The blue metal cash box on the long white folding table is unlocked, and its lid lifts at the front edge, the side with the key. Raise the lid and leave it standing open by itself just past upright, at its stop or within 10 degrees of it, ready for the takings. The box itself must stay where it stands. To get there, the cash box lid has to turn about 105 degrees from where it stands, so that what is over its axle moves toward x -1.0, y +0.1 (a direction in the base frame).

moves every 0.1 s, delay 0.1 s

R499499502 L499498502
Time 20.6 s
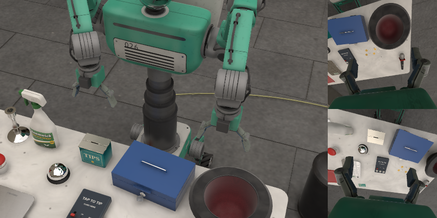C545 R448747505500600500593500464116e428672586 L545739453500600500593500464116e563671536

B499497500
B497489500
R499498502 B493479500
L495496504 B489468500
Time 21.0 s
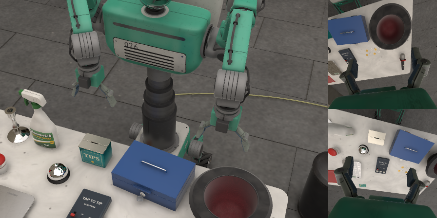C545 R446747507499600501593501464116e424672589 L543740455499600501593501464116e559671539

B487458500
B485450500
B482445500
R498499502 B480441500
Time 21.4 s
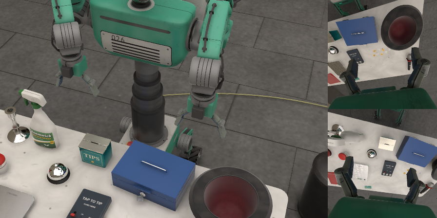C545 R427747521500600500593500464116e406671603 L524739469500600500593500464116e541670553

B480438500
B480438500
B480439500
B481442500
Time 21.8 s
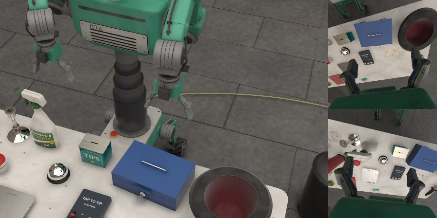C545 R405747540500600500593500464116e385672620 L502739487500600500593500464116e519671570

B483447500
B485453500
B487461500
B490471499
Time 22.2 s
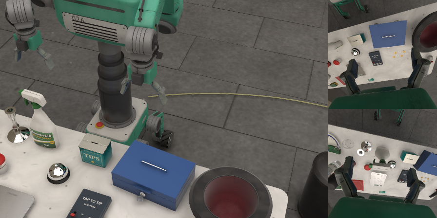C545 R389747552500600500593500464116e372672631 L486739500500600500593500464116e506671581

B494482499
B497492500
hold
hold
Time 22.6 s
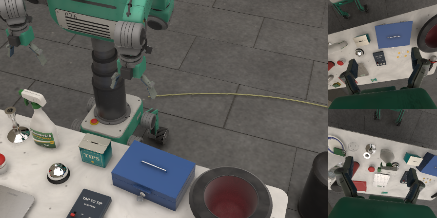C545 R383747557500600500593500464116e365672637 L480739505500600500593500464116e499671587

hold
hold
hold
hold
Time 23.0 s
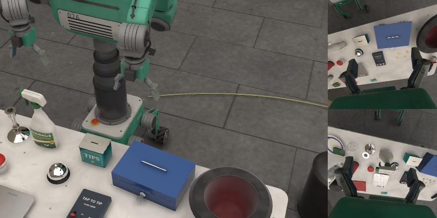C545 R385747556500600500593500464116e365672637 L482739504500600500593500464116e499671587

hold
hold
hold
L500511489
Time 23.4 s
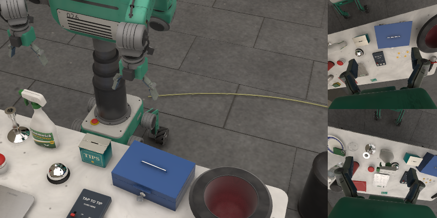C545 R384747557500600500593500464116e364672637 L481739504500600500593500464116e499671587

L500524475500501500500
L501533467500502500500
L501536466500502500500
L501538468499502500500
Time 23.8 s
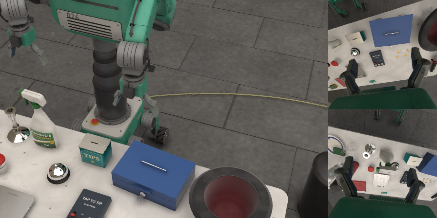C545 R384747556500600500593500464116e364672637 L482752491500600501592501462116e498681573

L501539470
L501541472499501500500
L501543473499502500500
L500544475499502500500
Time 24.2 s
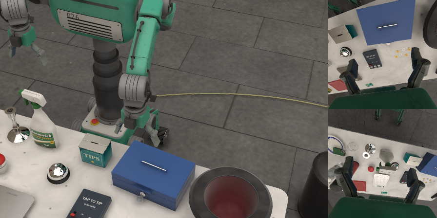C545 R384747556500600500593500464116e364672637 L482771478500600501591500460116e496695560

L500545478499502500500
L501547481
L501547484499502500500
L500543488
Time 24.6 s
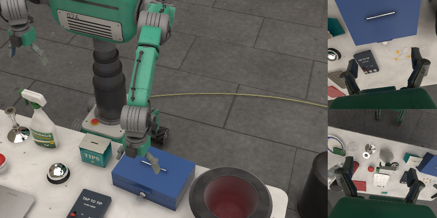C545 R384747556500600500593500464116e364672637 L483792469500600501590500457116e494713550

L499537492499501500500
L500526496
L500514499499501500500
L500504500
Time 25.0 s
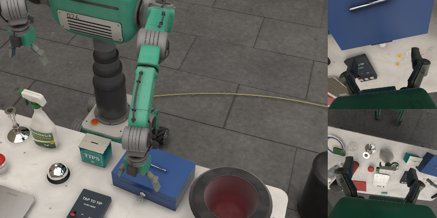C545 R384747556500600500593500464116e364672637 L483805465500600501590500456116e494722546

L499500502
hold
hold
hold
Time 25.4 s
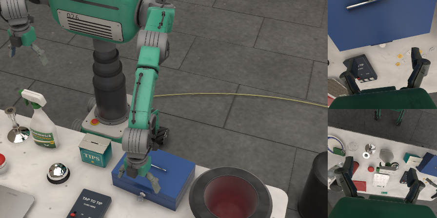C545 R384747557500600500593500464116e364672637 L483805465500600500590500455116e493723546

hold
L500497502
L499496503
L499496504
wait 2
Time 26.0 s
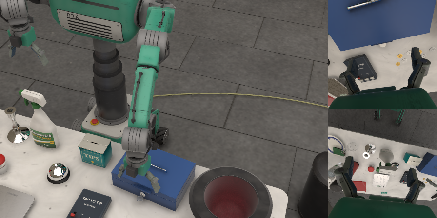C545 R384747556500600500593500464116e364672637 L483805466500600500590500456116e494722546

hold
L500513502500500500486
L501526502
L502529503
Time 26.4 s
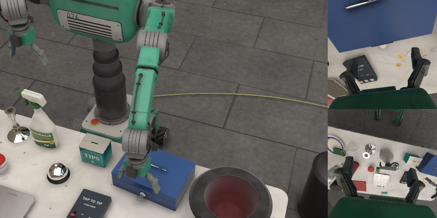C545 R384747557500600500593500464116e364672637 L483809466500600501590500455116e493723546

L502523504
L501515506
L501509507499500500460
L501503505499500500460
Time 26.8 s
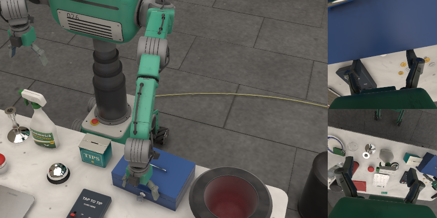C545 R385747556500600500593500464116e364672637 L484819467500600500590500455098e494728544

L500500503500500500460
L500498502500500500460
L500498502500500500490
L500498502500500500490
L500498502500500500490
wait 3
L500491502496500502500
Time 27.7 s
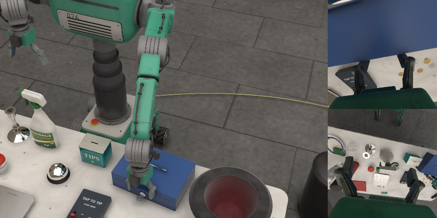C545 R384747556500600500593500464116e364672637 L484819468500600500590500455068e494727545

L500483503491500504500
L501474504487500506500
L502470506485500508500
L503469508485500508500
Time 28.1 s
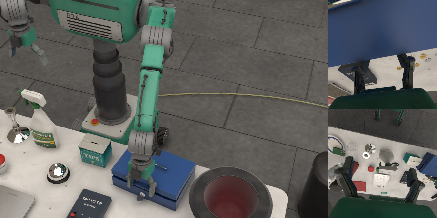C545 R384747556500600500593500464116e364672637 L484814468494599488589500455068e498716548

L504469509486500508500
L505470511486500508500
L506471512486500508500
L506472514486500508500
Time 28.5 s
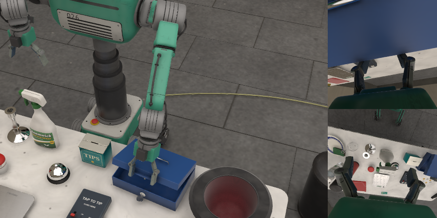C545 R384747556500600501593500464116e364672637 L486802471483592464590500455068e509699557

L507473515485501508500
L508475516485501508500
L508476518485500508500
L509477519485500508500
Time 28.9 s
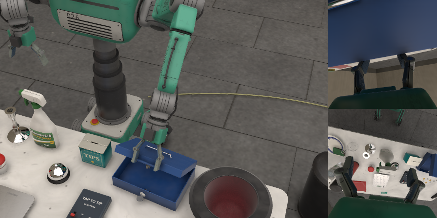C545 R384747557500600500593500464116e364672637 L489792477472578444590499455068e524691567

L510479520485501508500
L510481521486501508500
L511482521486501508500
L511484522485501508500
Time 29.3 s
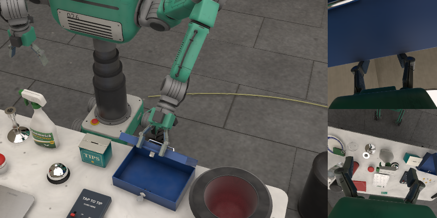C545 R384747557500600500593500464116e364672637 L493783486464558427590499455068e543691577

L511485523485500509500
L512487524485500509500
L512489524485500508500e537530519
L512491524485500508500e516512510
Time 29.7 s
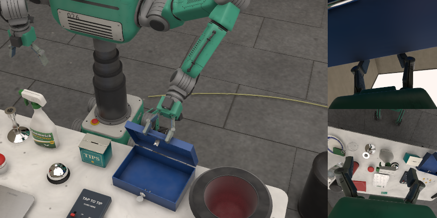C545 R385747556500600500593500464116e364672637 L499777497458532415589499455068e567704589

L511492524485500508500e503502503
L511494525485500508500e504506500
L511495526485500508500e509515500
L512497526484500508500e510520496
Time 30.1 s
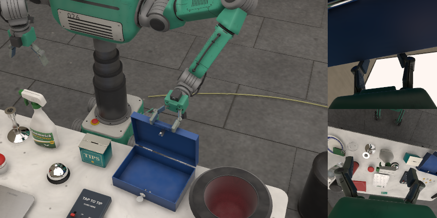C545 R384747556500600500593500464116e364672637 L504775507455506411589500455068e570707591

L511498525484501508500e507521493
L509499521487501507500e503518490
L506499516490500505500e500514489
L503497509495500503500e500508494
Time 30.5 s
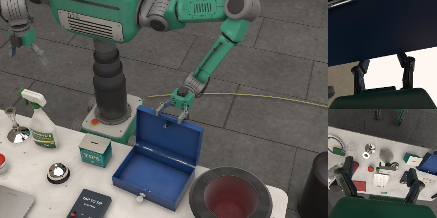C545 R385747556500600500593500464116e364672637 L509776517456483412589500455068e572714587

L501497504e500504498
Le500502499
hold
L499497501500500501536
hold
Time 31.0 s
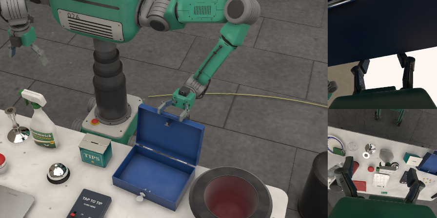C545 R384747556500600500593500464116e364671637 L509776518456480413589500455068e572714587

hold
hold
hold
L500500502500500500500
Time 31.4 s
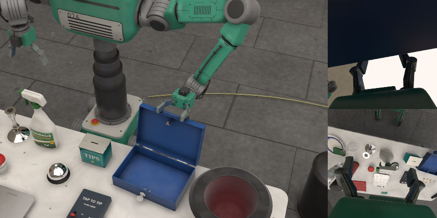C545 R384747557500600500593500464116e364671637 L509776518456479413589500455086e572714587

L501498503
L506490513e486479497
L514480524e470458495
L525475527e460450494
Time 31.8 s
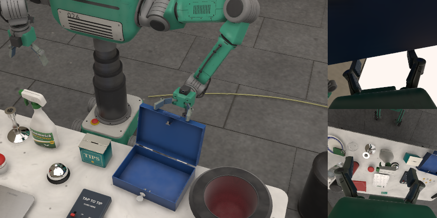C545 R385747556500600501593500464116e364672637 L511774522456479413589500455105e565705586

L536475523e457457492
L542480514e467472494
L541485505e485486500
L527491501e497496502
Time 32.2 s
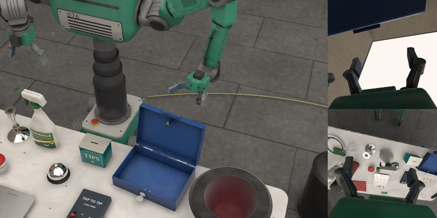C545 R384747557500600500593500464116e364672637 L527765530456480413589500455104e551690585

hold
hold
L499498501
hold
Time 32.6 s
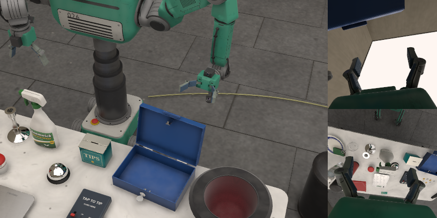C545 R385747556500600500593500464116e364672637 L532764529456479413589500455105e551690585

hold
hold
hold
hold
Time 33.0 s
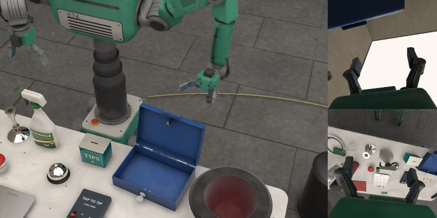C545 R384747556500600500593500464116e364672637 L532764529456479413589500455105e551690585

hold
hold
hold
hold
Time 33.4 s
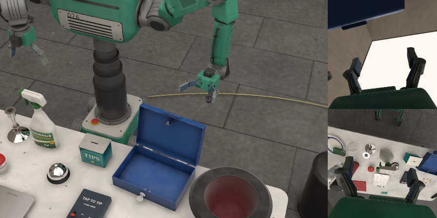C545 R384747557500600500593500464116e364672637 L532764529456479413589500455104e551690585

done
